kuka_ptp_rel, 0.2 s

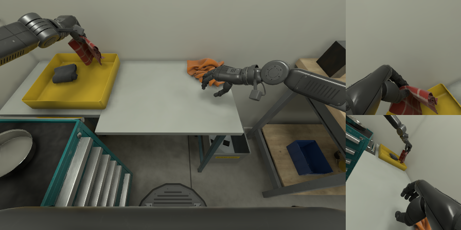R joints 76 60 -86 105 107 -29 -32, 486 -151 92, 17 30 -94, 47 81 34, 41, tips 15 19 124, 21 75 125, 4 75 125, -12 75 122, -27 77 110. L joints 96 53 -102 72 46 -28 55, 705 393 185, 48 3 -88, -88 -6 -48, 0, tips 15 -36 125, 22 -51 126, 5 -49 126, -12 -47 121, -27 -88 110. Torso joints 329. Base. Head 0 55. Camera 73 1 528, 56 0 -83, 0 -100 0

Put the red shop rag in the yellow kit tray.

R: GRIP(40.6)
L: PTP_REL {A1 2.99, A2 -2.83, A3 -3.63, A4 -4.53, A5 13.93, A6 -1.71, A7 -10.35}
L: GRIP(0.5)
